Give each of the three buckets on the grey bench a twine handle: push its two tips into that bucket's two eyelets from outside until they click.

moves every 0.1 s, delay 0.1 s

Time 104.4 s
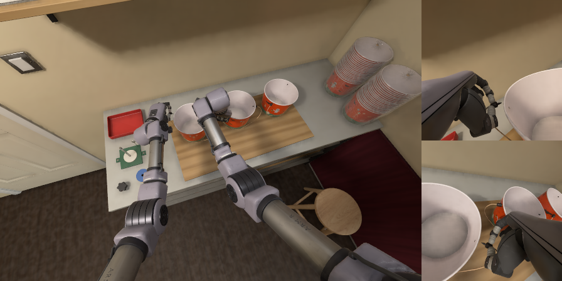C566 R500682354480592466544539581000t515535609i521554609m505546562r488543555l472541550e519627271 L444682371523586545510544411000t515464608i521446610m505455563r488458556l472459551e451631252

R497508501 L503507499
R495504502 L505503499
R494501502 L506502498
R494499501 L506501498
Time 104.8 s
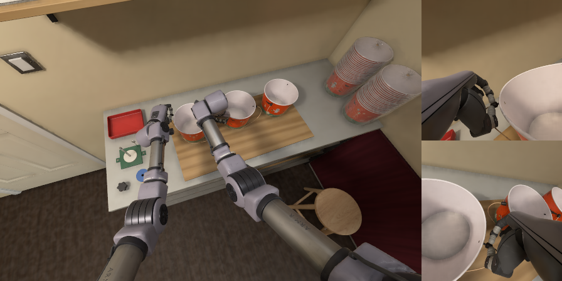C566 R498685354480592466544539581000t515535609i521554609m505546562r488543555l472541550e519626271 L445685371523586545510544411000t515464608i521446610m505455563r488458556l472459551e451630252

R496499501 L505500499
R497500501
L502500500
hold
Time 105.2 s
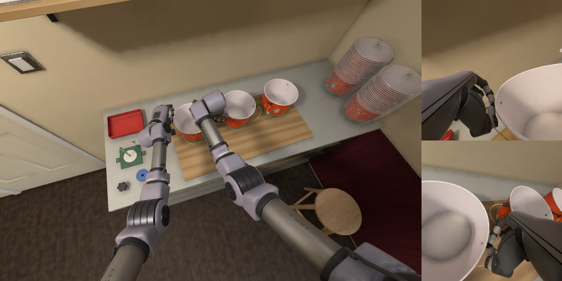C566 R497685355480592466544539581000t515535609i521554609m505546562r488543555l472541550e518625272 L447685370523586545510544411000t515464608i521446610m505455563r488458556l472459551e452631251

hold
Rt504514493i499486490r500500501l500499501
Rt503513494i499487491m500499500
Rt504516492i499485489
Rt504518491i499483487
Rt505520489i499481485
R499500500t505524486i498479482
R498500500t505525485i498478481 L502500499500499500500
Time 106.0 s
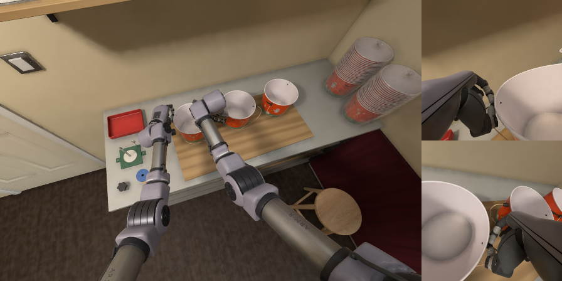C566 R497685355480592466544539581000t515535609i521554609m505545562r488543556l472540551e518625272 L447685370523586545510544411000t515464608i521446610m505455563r488458556l472459551e452631251

R497500501 L503500499500498500500
R495500501 L505501498500496500500
R493500501 L506501497500495500500
R493500501 L507501497500495500500
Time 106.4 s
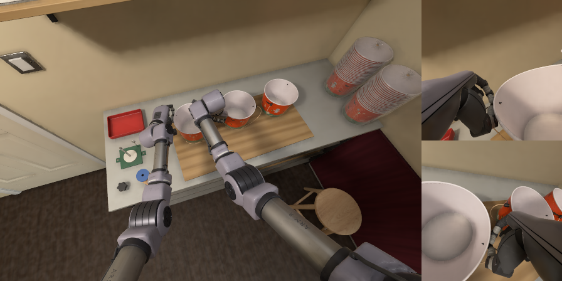C566 R496685355480592466544539581000t515535609i521554609m505545562r488543556l472540551e518624273 L447685370522586546512544411000t515464608i521446610m505455563r488458556l472459551e454631251

R494500501 L507501498
R496500501 L505501499500498500500
hold
hold
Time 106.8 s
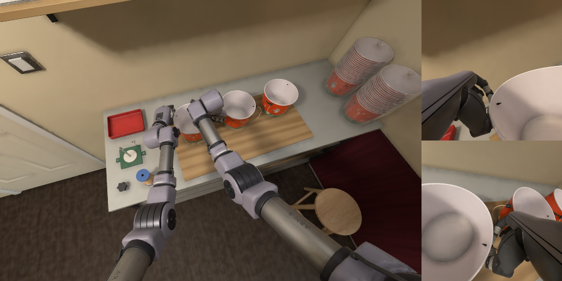C566 R495685355480592466544539581000t514535609i521554609m505545562r488543556l472540551e517623273 L449685369520586547516544412000t514464608i521446610m505455563r488458556l472459551e457632249

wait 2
R498500500 L502501499
R499500499 L500501500
R501500499 L499501500
R502500499 L498501500
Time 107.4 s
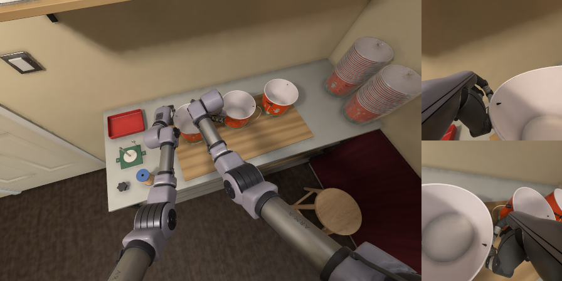C566 R495685355480592466544539581000t514535609i521554609m505545562r488543556l472540551e517623273 L449685369520586547517544412000t514464608i521446610m505455563r488458556l472459551e457632249

Rt507523486i499479482 L498501500
Rt506519489i499482486r500500499
Rt506521487i499480484
Rt506524485i498478482
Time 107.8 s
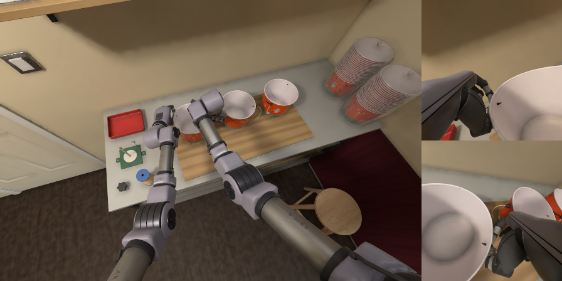C566 R495685355480592466544539581000t515535609i521554609m505545562r488543556l472540551e517624273 L448685369520586547517544412000t515464608i521446610m505455563r488458556l472459551e456632250

Rt506525484i498478480
hold
Rt505519489i499482486 Lt506482491i499519485
R501501500t502507497i500493496 L499500500t502494497i499507495
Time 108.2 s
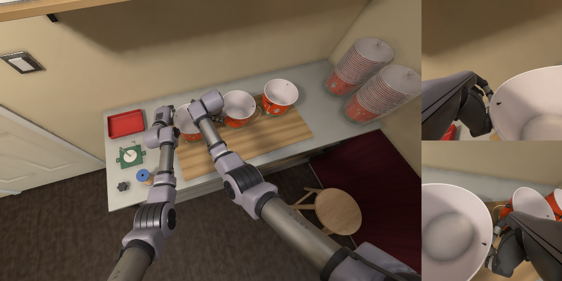C566 R495685355480592466544539581000t515535609i521554609m505545562r488543555l472540551e517624273 L448685369520586547517544412000t515464608i521446610m505455563r488458556l472459551e456632249

R500501500t500499500i500500501 L500500500t500501500i500499500
Ri500501500
Rt500499500 Lt500501500i500499500
Rt500499500i500502500 Lt500501500i500499500
